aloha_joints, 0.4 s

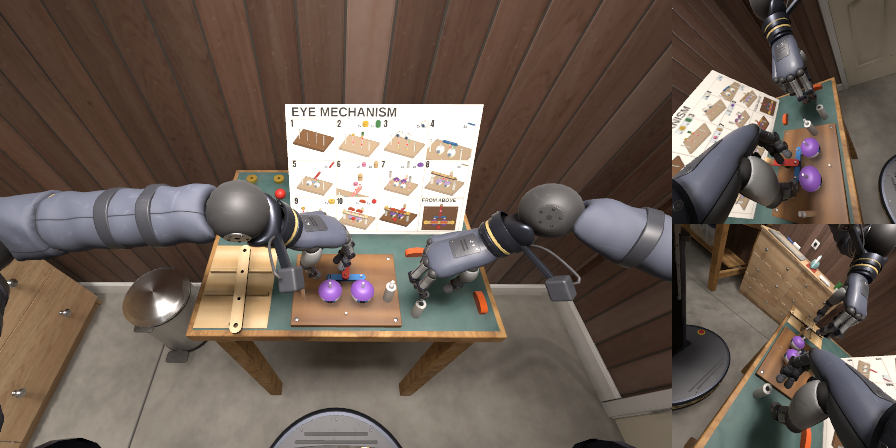R joints 64 69 -80 123 100 -55 -47, 369 -182 969, -1 0 -100, -3 100 0, 27, tips 15 26 124, 23 68 125, 6 68 125, -10 40 66, -21 39 60. L joints 73 41 -86 128 58 -59 32, 393 14 1005, -2 -2 -100, -50 87 -1, 31, tips 15 -24 125, 24 -70 126, 6 -69 126, -10 -40 66, -21 -40 60. Torso joints 768. Base. Head 0 52. Camera 126 0 1472, 61 0 -79, 0 -100 0
[1.271, 0.708, -1.503, 2.240, 1.011, -1.024, 0.555, 0.32, 0.015, -0.024, 0.125, 0.024, -0.070, 0.126, 0.006, -0.069, 0.126, -0.010, -0.040, 0.066, -0.021, -0.040, 0.060, 1.110, 1.201, -1.405, 2.150, 1.753, -0.954, -0.824, 0.28, 0.015, 0.026, 0.124, 0.023, 0.068, 0.125, 0.006, 0.068, 0.125, -0.010, 0.040, 0.066, -0.021, 0.039, 0.060, 0.768, 0.000, 0.000, 0.000, 0.001, 0.909]

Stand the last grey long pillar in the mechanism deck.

[1.285, 1.044, -1.468, 2.322, 1.226, -0.931, 0.275, 0.32, 0.015, -0.024, 0.125, 0.024, -0.070, 0.126, 0.006, -0.069, 0.126, -0.010, -0.040, 0.066, -0.021, -0.040, 0.060, 1.062, 1.105, -1.433, 2.089, 1.734, -0.971, -0.951, 0.28, 0.015, 0.026, 0.124, 0.023, 0.068, 0.125, 0.006, 0.068, 0.125, -0.010, 0.040, 0.066, -0.021, 0.039, 0.060, 0.768, 0.000, 0.000, 0.000, 0.000, 0.907]
